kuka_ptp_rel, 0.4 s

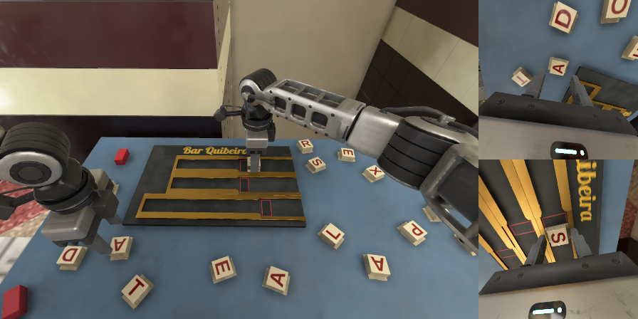R joints 72 8 -78 59 -110 89 -40, 535 -40 37, 0 -1 -100, 100 -1 0, 48. L joints 107 65 -126 132 82 -70 -18, 313 244 69, 0 0 -100, 100 9 0, 48. Torso joints 413. Base. Head 0 46. Camera 121 0 467, 70 0 -72, 0 -100 0

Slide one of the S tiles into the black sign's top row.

R: PTP_REL {A1 -0.14, A2 -0.37, A3 -0.12, A4 -0.45, A5 -0.11, A6 -0.26, A7 -0.03}
R: GRIP(47.8)
